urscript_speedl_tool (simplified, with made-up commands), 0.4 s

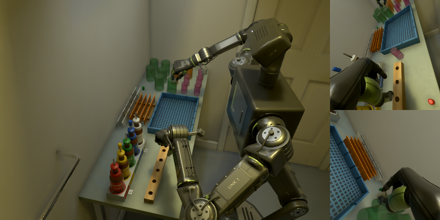R 76 864 1319, -29 92 26, -95 -24 -22, 2, tips 15 35 124, 16 59 126, 7 45 64, -10 41 58, -22 41 52. L 28 877 795, -9 100 0, 26 2 -97, 20, tips 15 -22 124, 15 -72 126, 6 -44 74, -10 -40 66, -21 -39 60. Base. Camera 1021, 1 64 77, 100 -2 0

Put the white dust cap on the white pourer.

right: speedl(in_tool([0.139, 0.178, -0.061, -0.11, 0.07, -0.30]), a=5)
right: rq_move(255)
right: set_thumb([0.000, 0.000, 0.000])
right: set_index([0.000, 0.000, 0.000])
right: set_middle([0.000, 0.000, 0.000])
right: set_ring([0.000, 0.000, 0.000])
right: set_little([0.000, 0.000, 0.000])
left: speedl(in_tool([0.111, 0.117, 0.158, -0.07, 0.17, 0.05]), a=5)
left: rq_move(201)
left: set_thumb([0.000, 0.000, 0.000])
left: set_index([0.000, 0.000, 0.000])
left: set_middle([0.000, 0.000, 0.000])
left: set_ring([0.000, 0.000, 0.000])
left: set_little([0.000, 0.000, 0.000])
set_base([0.000, 0.000, 0.000])
